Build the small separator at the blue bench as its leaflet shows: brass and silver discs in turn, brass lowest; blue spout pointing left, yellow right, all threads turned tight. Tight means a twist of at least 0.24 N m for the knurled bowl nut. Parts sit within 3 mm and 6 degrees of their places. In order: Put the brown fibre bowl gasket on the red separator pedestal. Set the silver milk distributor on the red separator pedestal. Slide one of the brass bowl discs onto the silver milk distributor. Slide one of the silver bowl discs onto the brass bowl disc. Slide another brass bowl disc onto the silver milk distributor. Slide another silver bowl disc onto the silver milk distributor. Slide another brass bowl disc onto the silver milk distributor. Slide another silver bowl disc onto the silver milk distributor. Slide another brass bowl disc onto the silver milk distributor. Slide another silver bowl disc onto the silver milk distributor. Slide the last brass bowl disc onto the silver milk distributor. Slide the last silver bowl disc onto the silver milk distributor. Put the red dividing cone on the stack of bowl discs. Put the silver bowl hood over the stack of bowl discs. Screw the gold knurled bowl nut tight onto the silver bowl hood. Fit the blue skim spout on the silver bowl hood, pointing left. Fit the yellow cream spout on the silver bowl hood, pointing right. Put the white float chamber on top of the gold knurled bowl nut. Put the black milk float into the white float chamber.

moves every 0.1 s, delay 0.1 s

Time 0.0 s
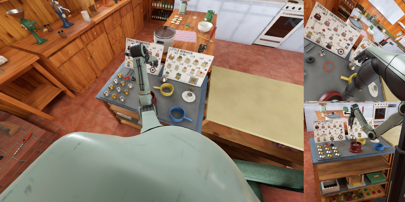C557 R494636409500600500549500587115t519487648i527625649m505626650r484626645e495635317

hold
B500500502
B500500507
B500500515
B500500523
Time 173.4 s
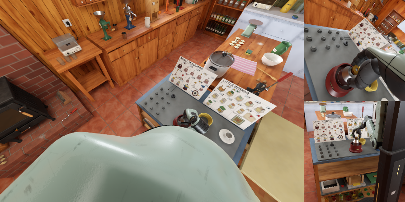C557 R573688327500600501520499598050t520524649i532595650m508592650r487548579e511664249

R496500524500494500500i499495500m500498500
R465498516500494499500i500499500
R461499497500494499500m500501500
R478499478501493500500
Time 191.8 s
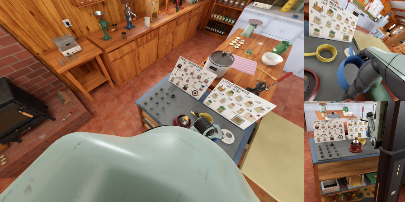C557 R595679300500600499599500511115t519488647i528633645m505629649r484625646e506664246

R490499511501482500500
R491499511501481500500
R491500511500481500500
R491500511500482500500t498510502i499487504r500497501
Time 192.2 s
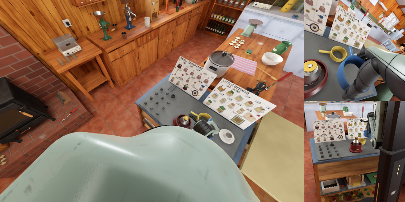C557 R591679305500600500592500539115t519488647i528633645m505629649r484625646e504663244

R490500511501482501500
R490500511501481501500
R490499511500481500500
R491499511500482500500i500489503r500499500
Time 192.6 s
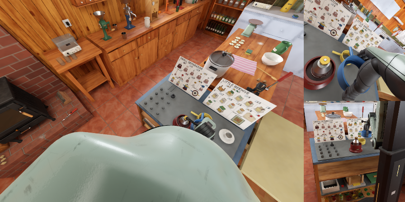C557 R586679310500600500577500564115t519487646i527631645m505628649r484624646e504664245

R491500511501482500500
R491500511501482500500
R490499511500481500500
R490499511500481501500
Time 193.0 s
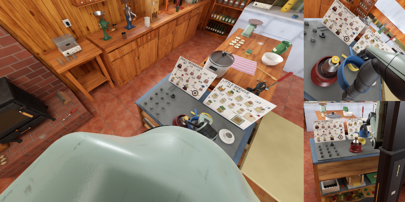C557 R583679314501600500559499581115t519487646i528630645m506628649r484624646e506664246

R490500512500482501500
R491500512500482500500
R491499511501481500500
R490499511501481501500
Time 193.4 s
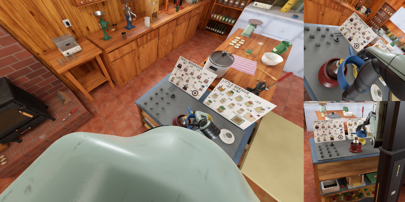C557 R578679319501600500533500594115t519487646i528630645m506629649r484624646e510664248

R490499511500482501500t500512502m499489501r501498500
R491500511500482500500
R491500511500481500500
R490499511500481501500
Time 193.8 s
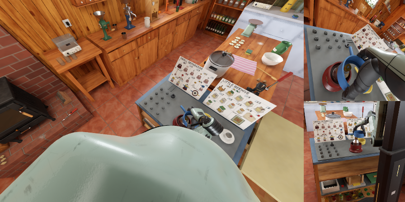C557 R573679325501600500500500600115t520488647i528631645m505629649r484624645e517663253

R490499511500482501500t497509502i499489504
R492499510500485500500
R494499508501488500500
R496499504501493501500
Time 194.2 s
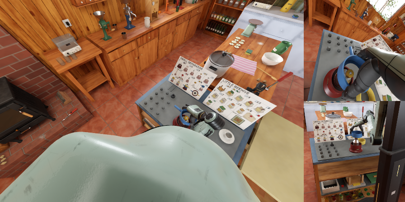C557 R569679329501600500475500597115t520486647i527632645m505629649r484624645e521662257

R498500501500497501500
hold
Rm501491501r500500501
hold
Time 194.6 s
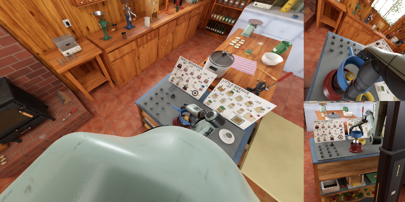C557 R569679330500600500470500595115t519486646i527630645m505628649r484623645e522662257

R501505500
R502515500500501500500
R502526500
R500535500
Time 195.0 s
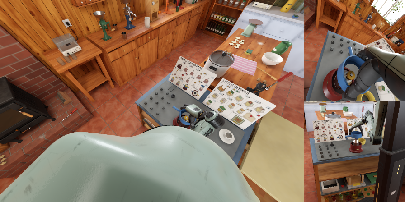C557 R569683330500600500471500596115t519485646i527630645m505628649r484624646e520663256

R500536500
R500533500
R500525500
R500517500
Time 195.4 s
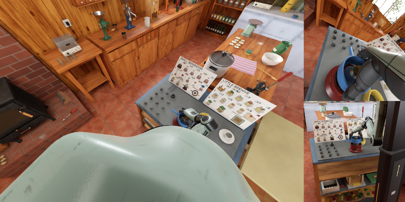C557 R569699330500600500471500596115t519485646i527630645m505628649r484624646e516663253

R500511500
R499507500t500512502
R499504500
R500502500
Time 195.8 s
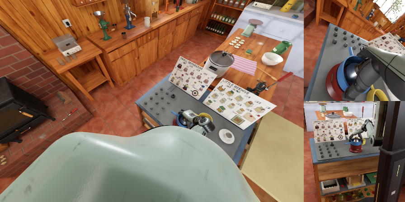C557 R569703330500600500471500596115t519487646i527631645m505628649r484624646e515663252

Rt499510502m500489501r500499500
R500500500
hold
Rt499505501i500495502m500495501r500499500
Rt500501500i501500500m501500500r500501500
Rt500501500i500500499m500501500
Rt500499500i500499500m500500499r500501500
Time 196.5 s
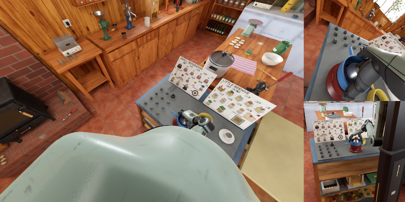C557 R569704330500600500471500596115t520487647i528633644m505630649r484625646e515663253

Ri499500500m500500499r500501499
Rt500499500i500502499m500501498r500502499
Rt500497499i500505496m500505496r500506497
Rt500493497i500510492m500508494r500509495
Rt499488494i499512491m500509494r500511493
Rt499491495i499508495m500505497
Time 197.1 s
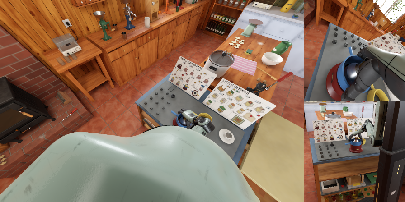C557 R569704330500600500471500596115t520480644i528640638m505636643r484633642e515663253

Rt499497498i500502499m500501500r500503498
Rm500498502
Rt500502500i500497502m500497502
Ri500497502
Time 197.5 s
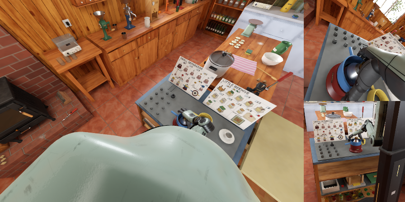C557 R569704330500600500471500596115t519474641i527645636m505639643r484638639e515663252

Ri500497502
Ri500497502
Ri500497503
Rt502500500
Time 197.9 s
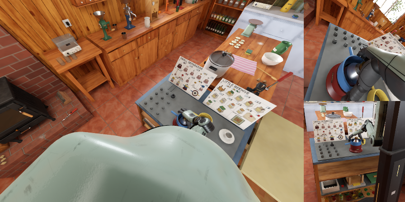C557 R569704330500600500471500596115t519476641i527641639m505637643r484637639e515663252

Rt500500501i500497503
Ri500497502
Rt499500500i500497502
hold
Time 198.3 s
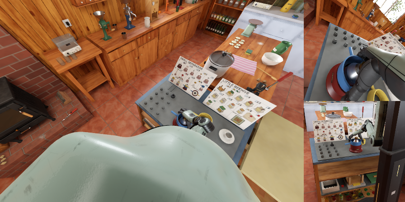C557 R569704330500600500471500596115t519476641i527637642m505637643r484637639e515663252

R500499500
hold
R500491500
R500480500
R503471500500504500500
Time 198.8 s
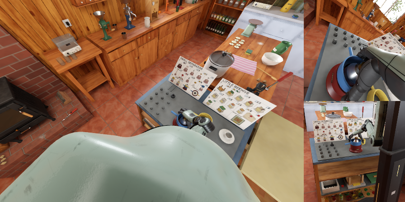C557 R569701330500600500471500596115t519476641i527636642m505637643r484637639e516663253

R506466501500509500500
R509470502500513500500
R511479502500516500500
R512487502500518500500
